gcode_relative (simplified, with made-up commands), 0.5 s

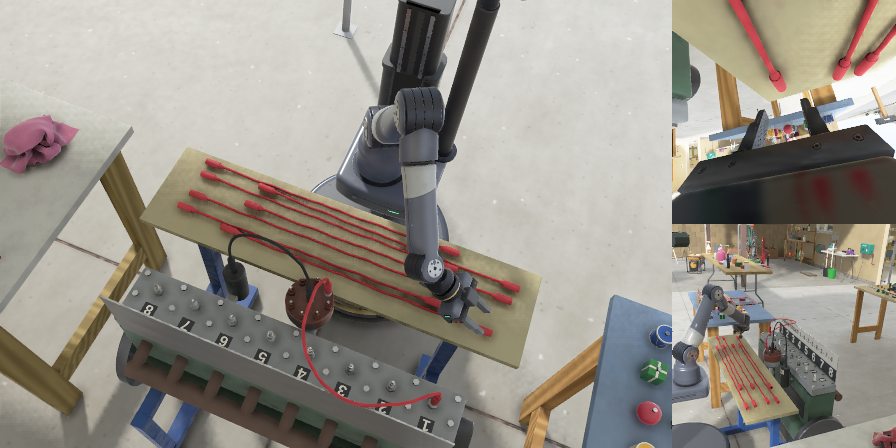R 464 392 65, 2 76 -65, -100 2 0, 48. Base. Camera 1100 217 1419, -47 -15 -87, -37 93 4

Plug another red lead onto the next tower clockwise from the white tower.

G91 G1 X-0.1 Y4.9 Z-39.3 A0.3 B0.0 C0.0 S29.9
